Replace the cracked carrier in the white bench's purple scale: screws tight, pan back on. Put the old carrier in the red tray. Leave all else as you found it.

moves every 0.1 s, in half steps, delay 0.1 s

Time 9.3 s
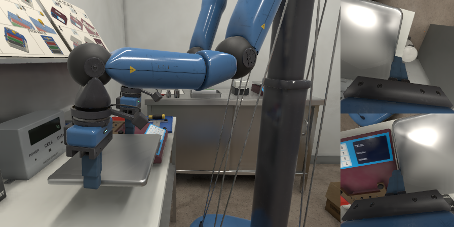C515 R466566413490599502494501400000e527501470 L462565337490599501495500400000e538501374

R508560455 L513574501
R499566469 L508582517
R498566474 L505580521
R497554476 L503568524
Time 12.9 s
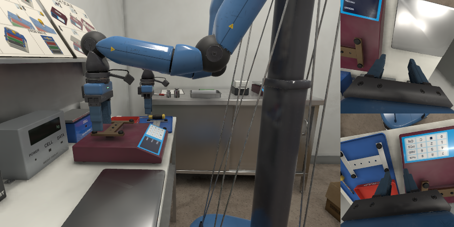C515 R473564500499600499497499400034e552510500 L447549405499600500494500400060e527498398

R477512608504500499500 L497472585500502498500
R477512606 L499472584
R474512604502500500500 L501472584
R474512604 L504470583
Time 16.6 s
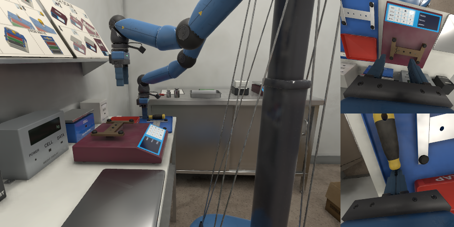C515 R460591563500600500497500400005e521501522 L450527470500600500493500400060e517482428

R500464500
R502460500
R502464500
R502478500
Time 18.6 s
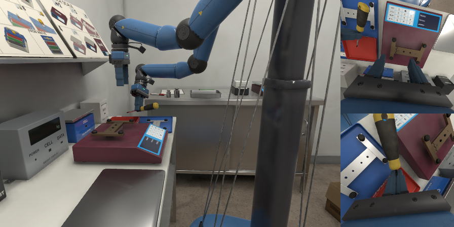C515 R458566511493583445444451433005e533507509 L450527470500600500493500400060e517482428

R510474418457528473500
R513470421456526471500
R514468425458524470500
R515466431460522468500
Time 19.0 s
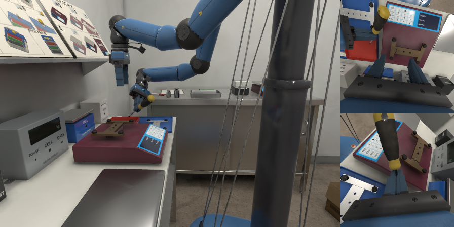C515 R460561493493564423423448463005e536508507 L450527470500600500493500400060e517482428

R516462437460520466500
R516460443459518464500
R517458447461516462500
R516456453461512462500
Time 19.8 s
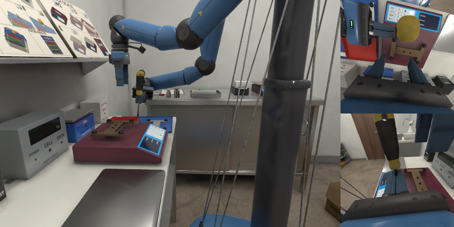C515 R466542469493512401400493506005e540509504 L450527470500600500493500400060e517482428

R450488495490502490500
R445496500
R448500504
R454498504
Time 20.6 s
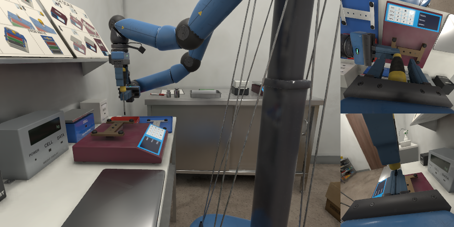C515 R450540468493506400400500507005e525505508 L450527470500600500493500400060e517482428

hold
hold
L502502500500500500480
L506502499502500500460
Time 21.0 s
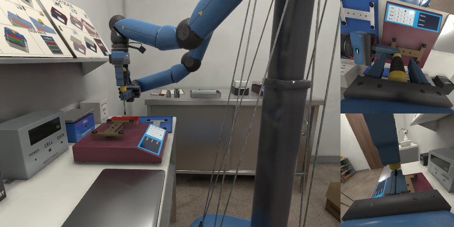C515 R450540468493506400400500507005e525505508 L450527470500600500493500400060e517482428

L506502501502500500460
L502500500500500500460
hold
L500498500500500500460
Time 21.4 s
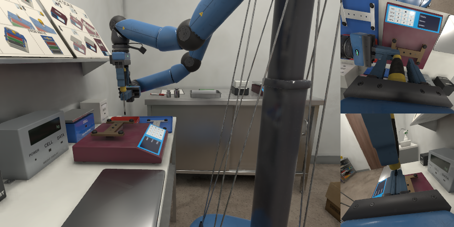C515 R450540468493506400400500507005e525505508 L451528470500600500493500400039e517483428

L500500500500500500468
hold
L502500500
hold
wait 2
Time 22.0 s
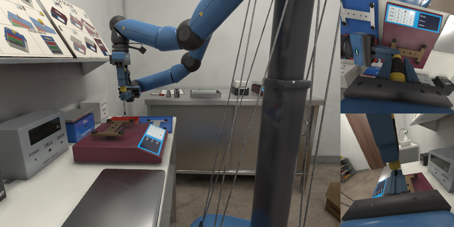C515 R450540468493506400400500507005e525505508 L451528470500600500493500400031e517483428

hold
R500498500500500500525
hold
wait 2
R500500500
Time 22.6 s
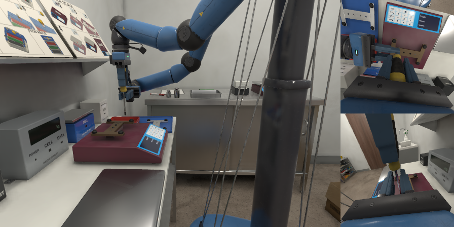C515 R450540468493506400400500507026e525505508 L451528470500600500493500400031e517483428

hold
R503500514500504500540
R508500535500508500500
R515500558500514500500
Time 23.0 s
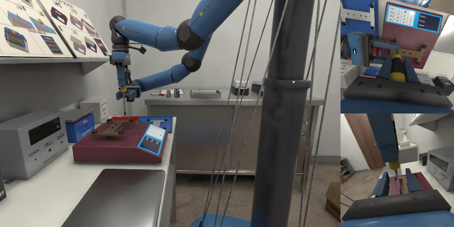C515 R450540471491506401400500509051e526505508 L451528470500600500493500400031e517483428

R519500576500518500500
R519500574500518500500 L492498492500518500500
R515500558500514500500 L475500473500552500500
R510500537500508500500 L464504459500576500500
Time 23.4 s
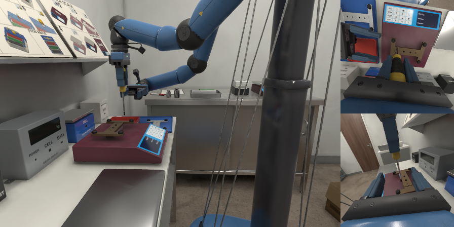C515 R454540486479506403402500522070e533507510 L449528468500600500482500402031e517483428

R503500514500504500500 L461508454500582500500
L466514460500584502500
L483526479500584502500
L499524494500564500500
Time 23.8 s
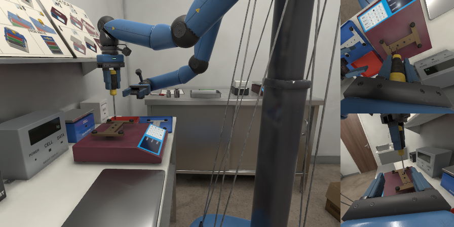C515 R455540489476506403403500524070e535507510 L442531460500600501427500431031e513481424

L502510502500530500500
hold
hold
hold
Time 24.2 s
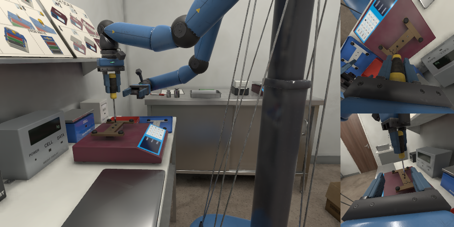C515 R455540489476506403403500524070e534507510 L442533460500600500414500448031e513481424

hold
hold
L502498498
hold
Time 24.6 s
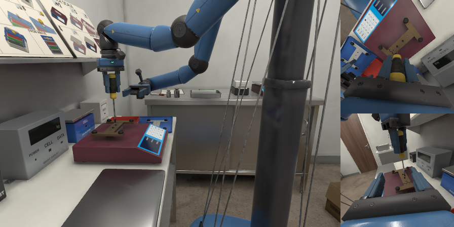C515 R455540489476506403403500524070e534507510 L442533460500600501415501448031e513481424

hold
hold
L502504500
L503512497
L504516499
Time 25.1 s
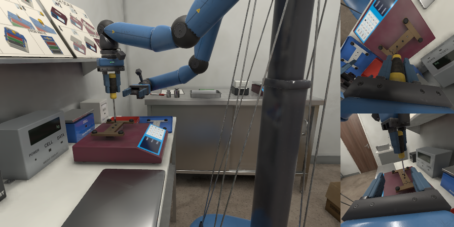C515 R455540489476506403403500524070e534507510 L442534459500600500415501448031e513481423

L502516500498494502500
L502510500498456500500
L502510500500416500500
L502510502500398500500
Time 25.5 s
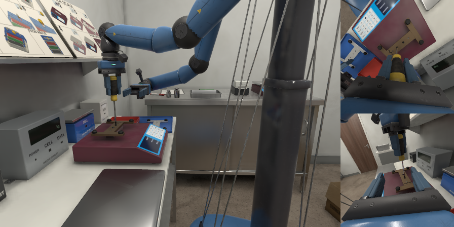C515 R455540489476506403403500524070e534507510 L442536459500600500423500437031e513482423

L502510502500394500500
L500510502500394498500
R498500500 L500508502500394498500
L500508502500394500500
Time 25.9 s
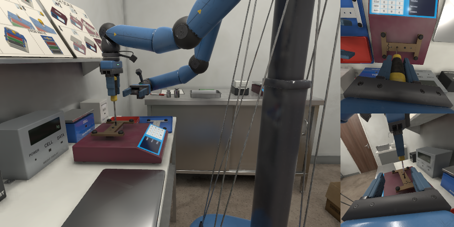C515 R455540489476506403403500524070e534507510 L443536460500600500490500401031e514482424

L500508502500394500500
L500508502500394500500
L498508502500394500500
L498508500502394500500
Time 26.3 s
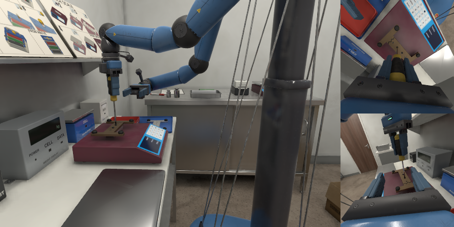C515 R455540489476506403403500524070e534507510 L442536460500600500564500423031e513481424

L498508500502400500500
L500508500500438500500
L500508502500478500500
hold
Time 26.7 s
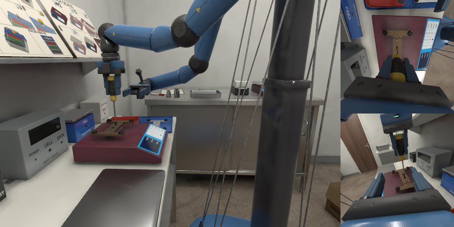C515 R455540489476506403403500524070e534507510 L442536461500600500598500479031e513481424

hold
L500498500
L500492500502508502500
L502490500500550500500
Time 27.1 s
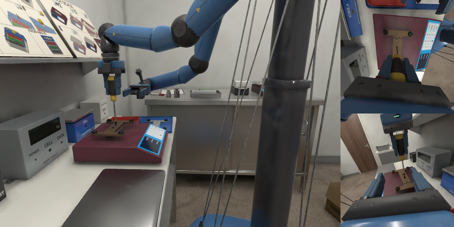C515 R455540489476506403403500524070e534507510 L442536461500600500598500481031e513481424

L504494501500594500500
L504496499500614500500
L503498497500618500500
L502498498500618500500
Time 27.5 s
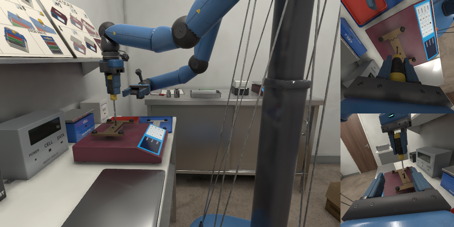C515 R455540489476506403403500524070e534507510 L442535461500600500570500429031e513482424

L502500498500618500500
L501500496500618500500
L501500496500618500500
L499498496500616500500
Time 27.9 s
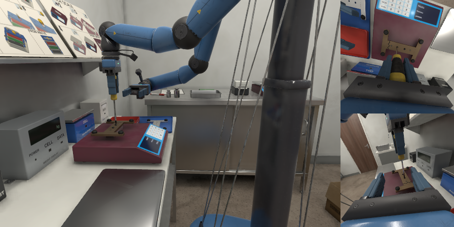C515 R455540489476506403403500524070e534507510 L443535460500600500477500403031e514482423

L499498496500618500500
L500498498500618500500
L498500498500618500500
L496500499500618500500
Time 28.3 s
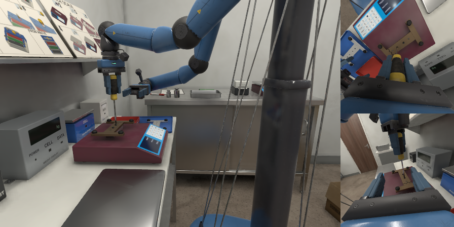C515 R455540489476506403403500524070e534507510 L442535459500600500410500457031e513482423

L498500498500610502500
L498504498500568502500
L500512500500514500500
L502508500500454500500
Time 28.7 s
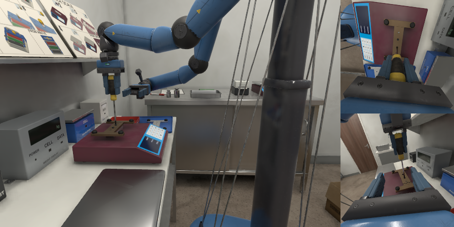C515 R455540489476506403403500524070e534507510 L442535459500600500402500518031e513482423

L504504499498406500500
L504504501498384500500
L504504501500382500500
L502504502500380500500
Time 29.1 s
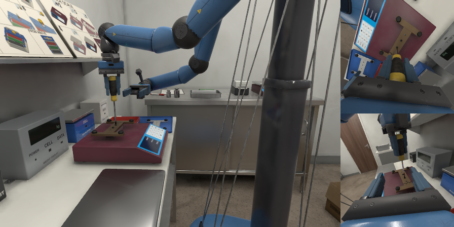C515 R455540489476506403403500524070e534507510 L442536459500600500408500462031e514482423

L502504502500380498500
L502504502500380500500
L503504503500380500500
L501504504500380500500
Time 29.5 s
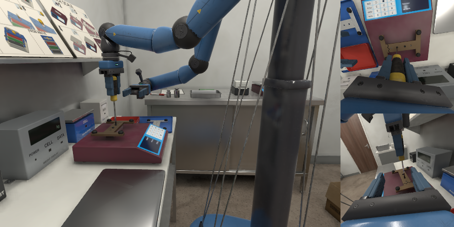C515 R455540489476506403403500524070e534507510 L443536460500600500472500404031e514482423

L501504504500380500500
L498504502500380500500
L498504502502380500500
L498504502500380500500
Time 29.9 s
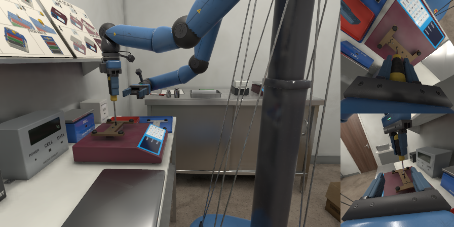C515 R455540489476506403403500524070e534507510 L443536460500600500558500418031e513481424

L498504502500390500500
L498498500500430502500
L500492500500482502500
L502490500500544500500
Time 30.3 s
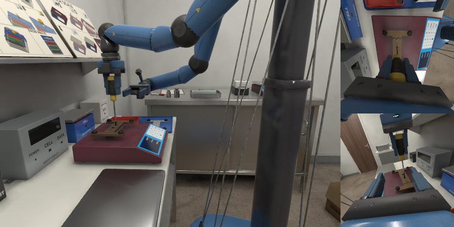C515 R455540489476506403403500524070e534507510 L442536461500600500598500479031e513481424

L502494500500594500500
L504498499500614500500
L504498499500618500500
L503500497500618500500
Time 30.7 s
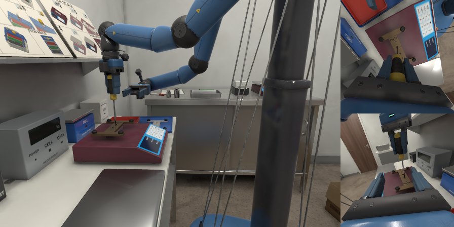C515 R455540489476506403403500524070e534507510 L442535460500600500570500429031e513481424

L502500498500618500500
L501498496500616500500
L501498496500616500500
L499500496500618500500
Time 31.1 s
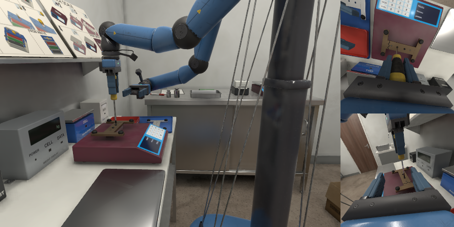C515 R455540489476506403403500524070e534507510 L443535460500600500478500403031e514482423

L499500496500618500500
L499498496500618500500
L498498498500618500500
L496498499500618500500
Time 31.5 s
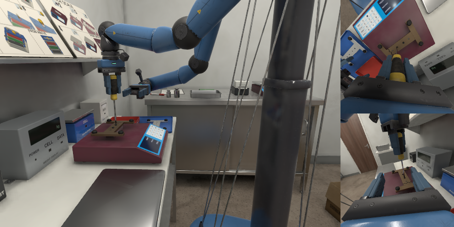C515 R455540489476506403403500524070e534507510 L442535459500600500410500457031e513482423

L498500498500610500500
L498506500500568502500
L500512500500516502500
L502508500500454500500
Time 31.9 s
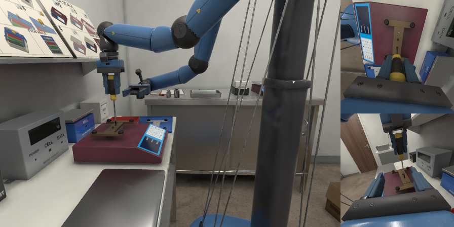C515 R455540489476506403403500524070e534507510 L442535459500600500402500518031e513482423

L504504499498404500500
L504504499498384500500
L504504501500382498500
L502504502500380498500
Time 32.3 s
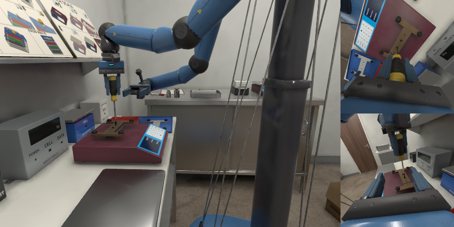C515 R455540489476506403403500524070e534507510 L442536459499600500412500452031e514482423

L502504502500380500500
L502504502500380500500
L503504503500380500500
L501504504500380500500
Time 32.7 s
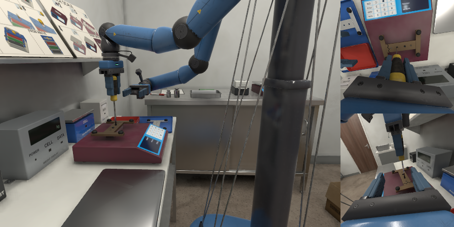C515 R455540489476506403403500524070e534507510 L443536460500600500483500401031e514482424

L501504504500380500500
L498504502502380500500
L498504502502382500500
L497504503500380500500
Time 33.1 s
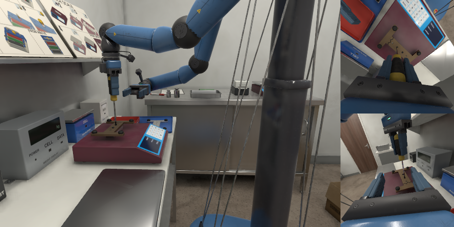C515 R455540489476506403403500524070e534507510 L443536460500600500558500418031e513481424

L497504503500388500500
L498504500500430502500
L500504500500474502500
hold
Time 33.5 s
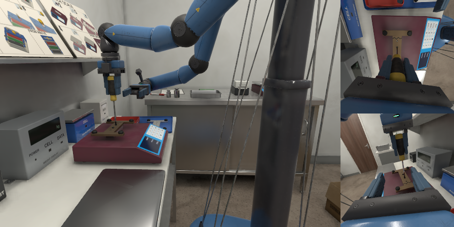C515 R455540489476506403403500524070e534507510 L442536461501600500598499480031e513481424

hold
L500498500
L500492500500508502500
L500490500500550500500
